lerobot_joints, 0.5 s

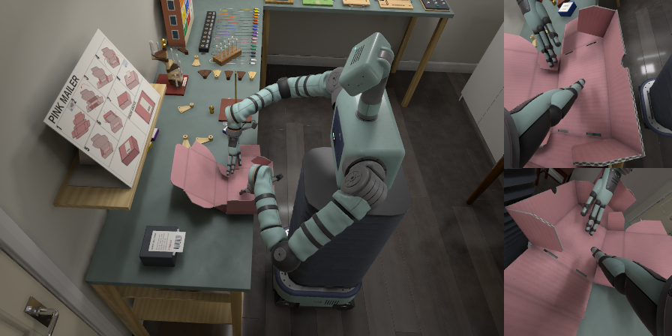R joints 43 43 -42 100 97 -91 -2, 443 -142 885, -4 -21 -98, 20 96 -21, 26, tips 47 87 62, 22 121 81, 6 131 83. L joints 47 38 -58 118 84 -108 65, 344 82 878, -27 30 -92, -63 66 40, 26, tips 47 -87 63, 22 -121 81, 4 -129 85. Torso joints 293. Base. Camera 367 849 2042, 0 -63 -78, -100 -3 2
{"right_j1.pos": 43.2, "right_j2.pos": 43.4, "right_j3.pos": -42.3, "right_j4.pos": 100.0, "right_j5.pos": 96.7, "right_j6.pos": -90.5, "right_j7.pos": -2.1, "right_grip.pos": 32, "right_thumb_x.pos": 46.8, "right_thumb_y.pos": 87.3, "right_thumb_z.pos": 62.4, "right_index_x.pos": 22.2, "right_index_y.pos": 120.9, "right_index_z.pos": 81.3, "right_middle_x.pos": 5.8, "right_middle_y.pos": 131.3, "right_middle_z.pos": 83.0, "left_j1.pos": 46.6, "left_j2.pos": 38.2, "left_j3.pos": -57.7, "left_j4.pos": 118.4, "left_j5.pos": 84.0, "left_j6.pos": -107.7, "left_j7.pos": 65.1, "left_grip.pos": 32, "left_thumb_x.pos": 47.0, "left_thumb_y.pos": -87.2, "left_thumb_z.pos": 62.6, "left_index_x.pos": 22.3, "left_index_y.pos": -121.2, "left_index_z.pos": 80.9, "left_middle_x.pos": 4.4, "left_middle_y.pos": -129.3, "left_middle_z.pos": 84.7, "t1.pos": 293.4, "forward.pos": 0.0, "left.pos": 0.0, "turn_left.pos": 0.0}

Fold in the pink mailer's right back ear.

{"right_j1.pos": 40.3, "right_j2.pos": 51.5, "right_j3.pos": -36.4, "right_j4.pos": 99.6, "right_j5.pos": 107.9, "right_j6.pos": -90.9, "right_j7.pos": -15.0, "right_grip.pos": 33, "right_thumb_x.pos": 47.0, "right_thumb_y.pos": 87.4, "right_thumb_z.pos": 62.5, "right_index_x.pos": 22.4, "right_index_y.pos": 119.9, "right_index_z.pos": 82.3, "right_middle_x.pos": 3.4, "right_middle_y.pos": 131.2, "right_middle_z.pos": 79.3, "left_j1.pos": 48.2, "left_j2.pos": 37.1, "left_j3.pos": -59.5, "left_j4.pos": 115.0, "left_j5.pos": 87.9, "left_j6.pos": -109.7, "left_j7.pos": 65.6, "left_grip.pos": 13, "left_thumb_x.pos": 47.1, "left_thumb_y.pos": -87.2, "left_thumb_z.pos": 62.7, "left_index_x.pos": 22.4, "left_index_y.pos": -122.2, "left_index_z.pos": 80.1, "left_middle_x.pos": 5.1, "left_middle_y.pos": -112.0, "left_middle_z.pos": 100.0, "t1.pos": 292.9, "forward.pos": -0.1, "left.pos": 0.1, "turn_left.pos": 0.0}
